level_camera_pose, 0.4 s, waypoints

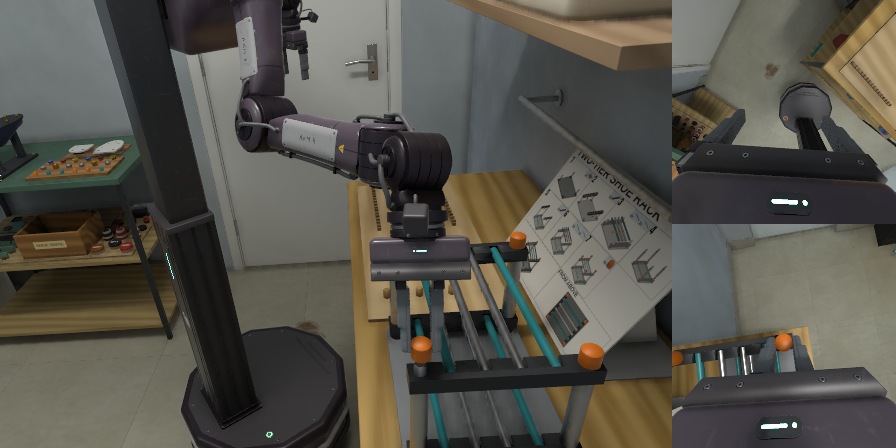R 68 398 411, -4 88 -48, -100 0 7, 23. L -148 300 1464, 0 100 0, 56 0 -83, 110. Base. Camera 634, -4 49 87, 100 8 0
R517600353496588452400500507023 L463575616500600500556500417110 B500500500

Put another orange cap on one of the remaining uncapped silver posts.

R517600352497588452400500507017
